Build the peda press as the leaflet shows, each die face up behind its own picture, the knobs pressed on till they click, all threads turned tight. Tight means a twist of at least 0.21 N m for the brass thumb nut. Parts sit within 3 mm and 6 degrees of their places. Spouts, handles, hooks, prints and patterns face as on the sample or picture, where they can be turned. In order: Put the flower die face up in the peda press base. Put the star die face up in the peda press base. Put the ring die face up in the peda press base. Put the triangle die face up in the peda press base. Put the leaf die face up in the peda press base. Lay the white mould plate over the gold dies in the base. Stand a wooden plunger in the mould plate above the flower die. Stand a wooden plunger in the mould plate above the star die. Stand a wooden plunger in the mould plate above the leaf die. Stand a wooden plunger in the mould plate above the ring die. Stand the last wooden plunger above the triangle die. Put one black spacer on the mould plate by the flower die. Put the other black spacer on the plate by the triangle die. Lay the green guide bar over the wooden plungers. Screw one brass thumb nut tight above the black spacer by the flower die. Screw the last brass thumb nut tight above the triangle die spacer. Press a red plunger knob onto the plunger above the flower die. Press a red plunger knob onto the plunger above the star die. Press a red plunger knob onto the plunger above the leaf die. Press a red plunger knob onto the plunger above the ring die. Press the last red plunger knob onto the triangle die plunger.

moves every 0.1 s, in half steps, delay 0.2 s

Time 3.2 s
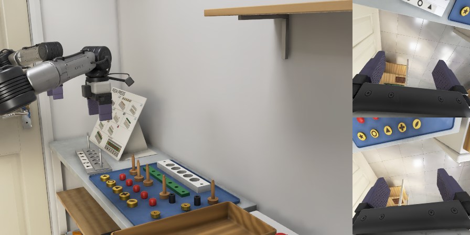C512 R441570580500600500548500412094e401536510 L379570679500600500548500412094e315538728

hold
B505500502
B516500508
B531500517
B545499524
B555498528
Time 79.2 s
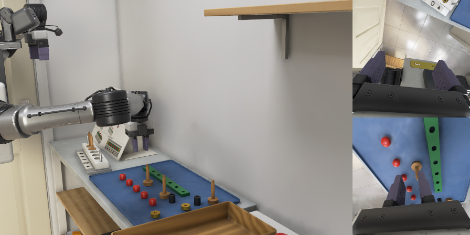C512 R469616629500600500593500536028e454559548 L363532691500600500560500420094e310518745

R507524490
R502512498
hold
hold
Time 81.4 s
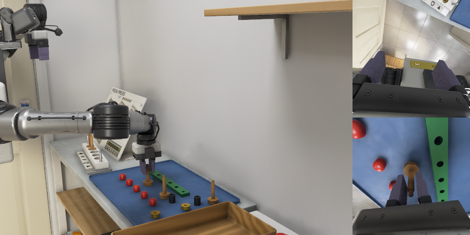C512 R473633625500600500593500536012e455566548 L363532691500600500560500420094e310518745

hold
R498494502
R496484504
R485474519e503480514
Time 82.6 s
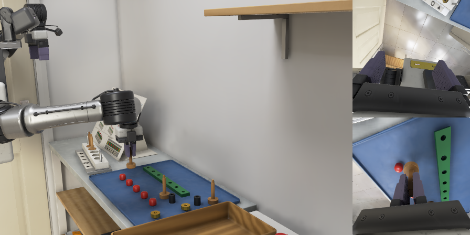C512 R451622650500600500594500535011e458559571 L363532691500600500560500420094e310517745

R430488585
R430490585e487488597
R430492585e481488599
R430494585e475492600
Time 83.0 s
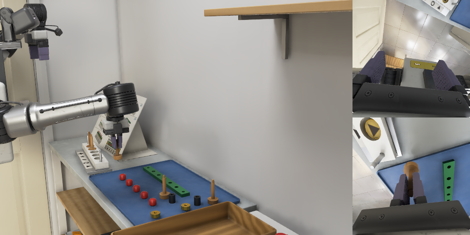C512 R436620668500600500593500536011e457557591 L363532691500600500560500420094e310517745

R430496585
R430496585
R432500581
R438504574e460504581
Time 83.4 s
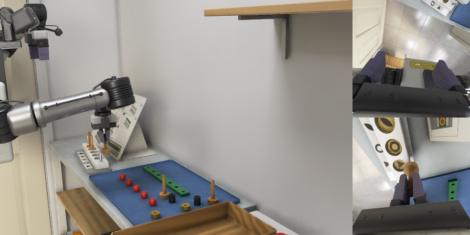C512 R421618687500600500594500535011e450556612 L363532691500600500560500420094e310517745

R449508560e463504567
R465510544e473506546
R478512524
R491510511
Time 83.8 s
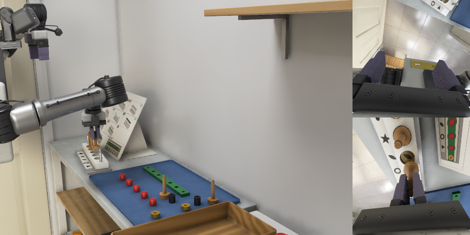C512 R410620700500600500593500535011e443557627 L363532691500600500560500420094e310517745

R498506504
hold
hold
hold
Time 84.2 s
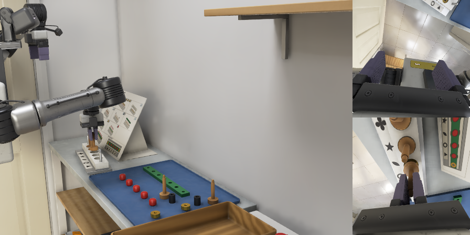C512 R409621701500600500593500535011e442558629 L363532691500600500560500420094e310517745

R500506500
R500514500
R500518500
R500518500
R500518500
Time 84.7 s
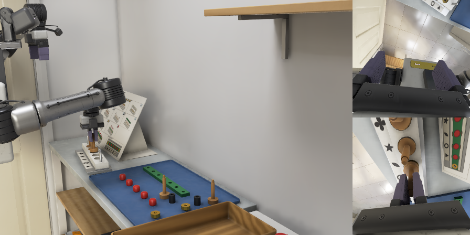C512 R409624701500600500593500536011e442560629 L363532691500600500560500420094e310517745

R500516500
hold
hold
hold
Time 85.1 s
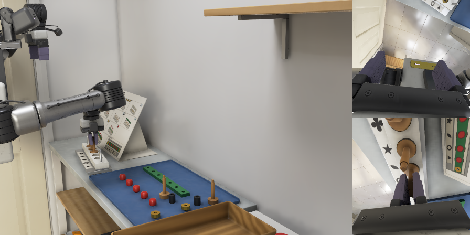C512 R409627701500600500593500536011e442562629 L363532691500600500560500420094e310517745

R500500500500500500517
hold
hold
hold
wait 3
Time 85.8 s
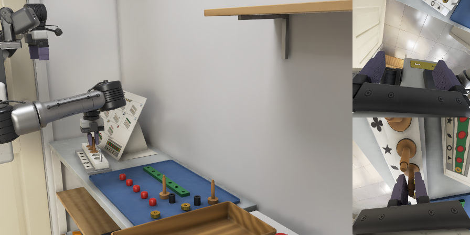C512 R409627701500600500593500536026e442562629 L363532691500600500560500420094e310517745

hold
R500494500
R500482500
R507460492
R515438481
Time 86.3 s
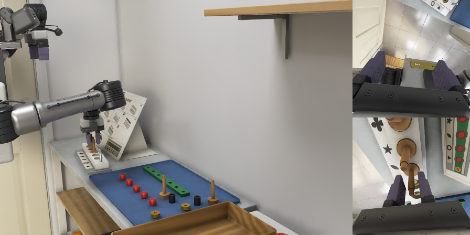C512 R409625701500600500593500536028e442561629 L363532691500600500560500420094e310517745

R531430460e522454451
R549440435e534458426
R562456416e541470407
R567470411e542484399
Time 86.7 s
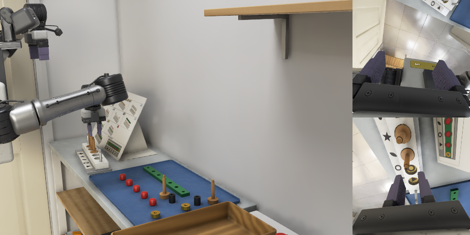C512 R415612693501600500593499536028e447553619 L363532691500600500560500420094e310518745

R567482409e536492398
R569490409e530496394
R569496407e524502393
R569498407e518504395
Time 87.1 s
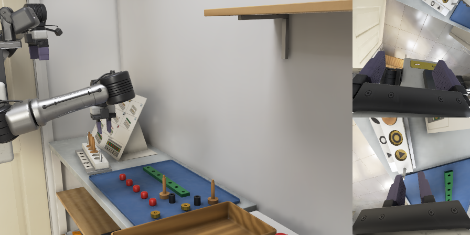C512 R429608674500600500593500536028e454550597 L363532691500600500560500420094e310518745

R569502407
R569506407
R569508409
R569510409e495518401
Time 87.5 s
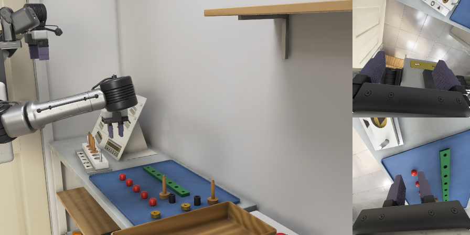C512 R444608654500600500593500536028e457553574 L363532691500600500560500420094e310517745

R569512409e489516405
R569514409e485516411
R567516409e480520412
R567516409e478520420
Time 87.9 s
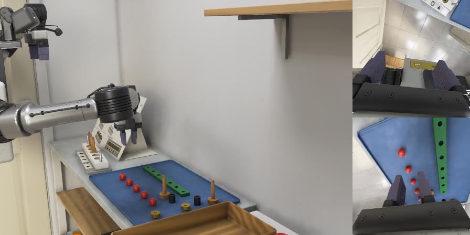C512 R459610634500600500593500536028e455557553 L363532691500600500560500420094e310517745

R567518409e475520426
R569520411e475518434
R567524411
R565526413
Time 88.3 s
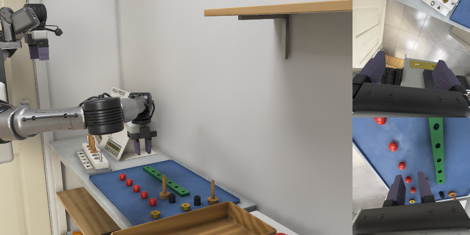C512 R473614615500600500593500536028e450561537 L363532691500600500560500420094e310518745

R558526422
R549526435
R535524454
R520520473
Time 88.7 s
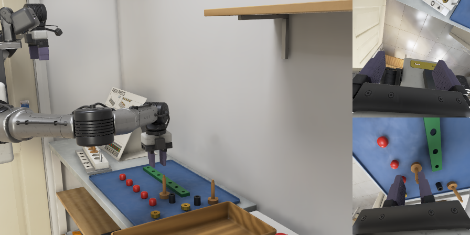C512 R486620598500600500593500536028e446565527 L363532691500600500560500420094e310517745

R511512489
hold
hold
R500500500
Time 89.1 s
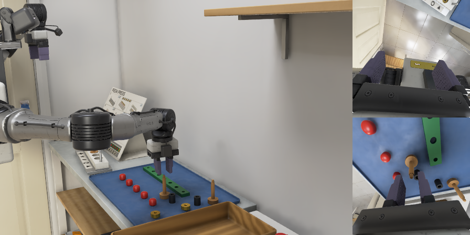C512 R489623595500600500593500536028e445567526 L363532691500600500560500420094e310517745

hold
R500508500
R500524500
R498538500
R498540500
R500536500
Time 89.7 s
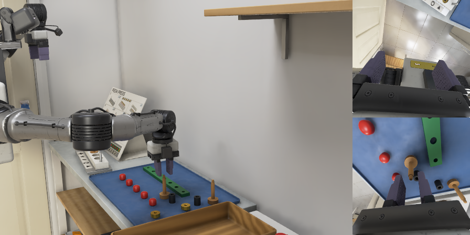C512 R489626594500600500593500536028e445568526 L363532691500600500560500420094e310517745

R502528500e504502506
R500518500e500498500
Re500498500
hold
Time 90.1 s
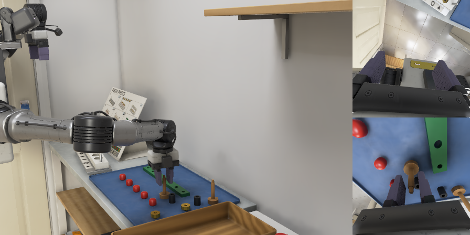C512 R489633594500600500593500536028e446569527 L363532691500600500560500420094e310517745

hold
R500500500500498500472
hold
hold
hold
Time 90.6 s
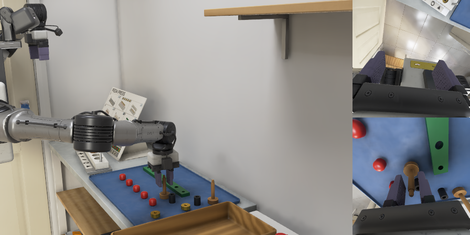C512 R489633594500600500593500536026e446569527 L363532691500600500560500420094e310517745

hold
hold
R500498502
R498488504
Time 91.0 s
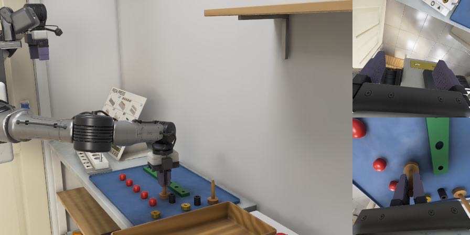C512 R489633594500600500593500536011e446569527 L363532691500600500560500420094e310517745

R495478514
R487472539
R479468567
R467468588
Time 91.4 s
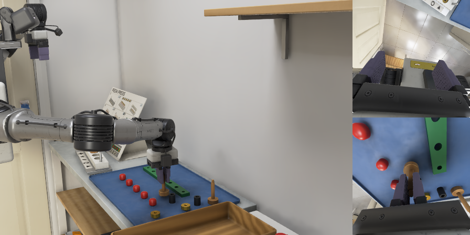C512 R487630598500600500593500536011e447568529 L363532691500600500560500420094e310517745

R461472597e528480560
R455476599e529474572
R453480599
R449482598
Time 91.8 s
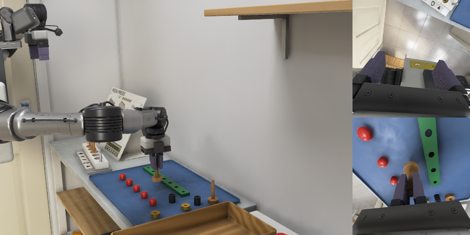C512 R479623618500600500593500536011e452563542 L363532691500600500560500420094e310517745

R443484596
R441484594
R437486592e514484585
R435488591e510484587
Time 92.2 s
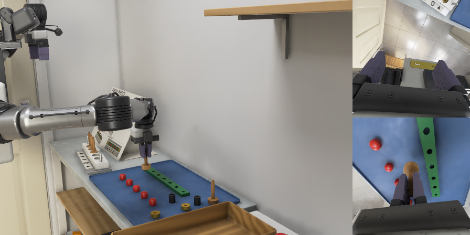C512 R468620638500600500593500536011e457561558 L363532691500600500560500420094e310517745

R431490589e506486587
R428492585e500486586
R424490583
R422492578
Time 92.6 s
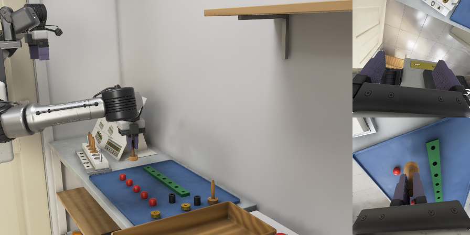C512 R453618657500600500593500536011e458557577 L363532691500600500560500420094e310517745

R420494578
R416498576e483492589
R414500572e477490591
R415502566e476496582
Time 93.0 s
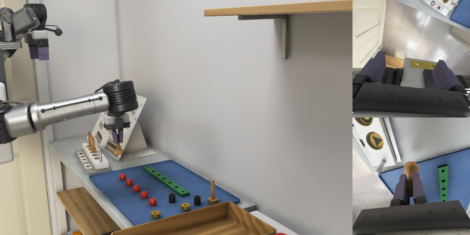C512 R436616674500600500593500536011e456556596 L363532691500600500560500420094e310517745

R415508560e472500580
R426514551
R443518538
R466518522
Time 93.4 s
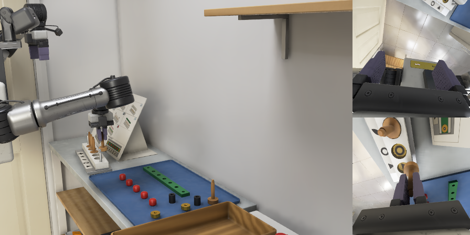C512 R418618687501600500593500536011e450556613 L363532691500600500560500420094e310517745

R483516511
R496510504
hold
hold
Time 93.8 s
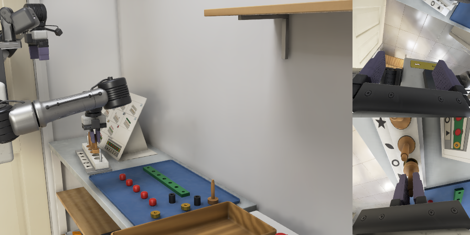C512 R413621690500600500593500536011e448558618 L363532691500600500560500420094e310517745

hold
R500508500
R500516500
R500520500
R500518500
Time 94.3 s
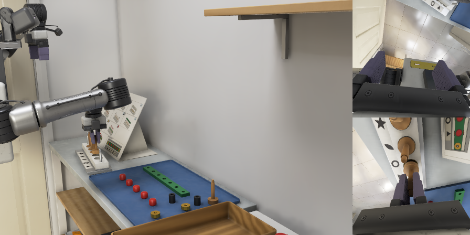C512 R413623690500600500593500536011e448559618 L363532691500600500560500420094e310517745

R500516500
R500514500
R500510500
hold
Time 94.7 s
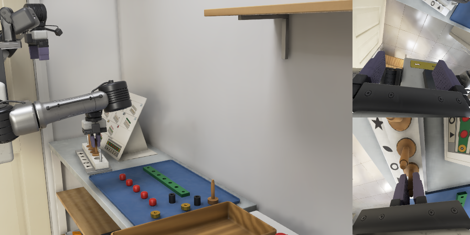C512 R413626690500600500593500536011e448561619 L363532691500600500560500420094e310517745

hold
R500500500500500500517
hold
hold
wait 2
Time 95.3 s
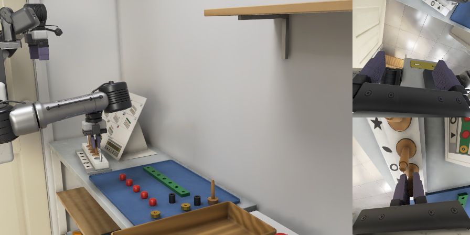C512 R413627690500600500593500536015e448561619 L363532691500600500560500420094e310517745

hold
R500498500
R500488500
R502472498
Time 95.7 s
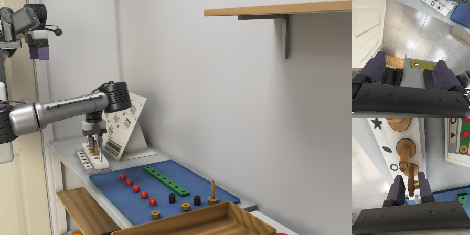C512 R413627690500600500593500536028e448561619 L363532691500600500560500420094e310517745

R513450487
R528432472e513460459
R552436452e521460435
R569450435e529472412
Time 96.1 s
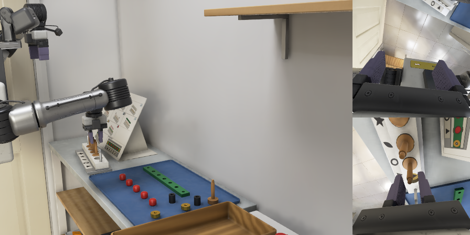C512 R416617687500600500593500536028e450556614 L363532691500600500560500420094e310517745

R578466424e529484400
R582476422e526492398
R584486422e519498401
R584490422e515506401
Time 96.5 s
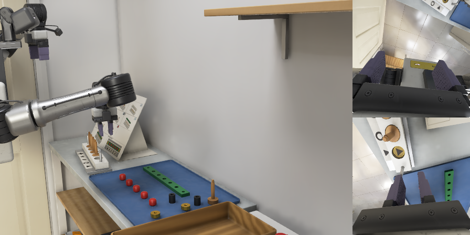C512 R432609672500600500593500536028e455552595 L363532691500600500560500420094e310517745

R582496420e509506408
R582498420
R584500420
R584502422
